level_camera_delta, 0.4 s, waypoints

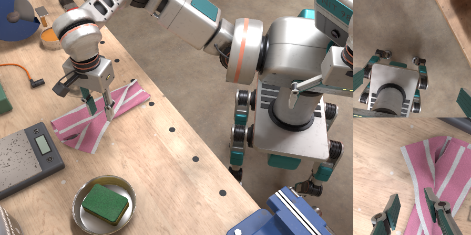R -199 673 553, 1 100 2, -93 0 36, 43. L 366 602 502, 1 100 8, -98 0 20, 144. Camera 765, 1 78 62, 100 -1 0

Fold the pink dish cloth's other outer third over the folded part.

R479499440498482501500 L500500500500500500500
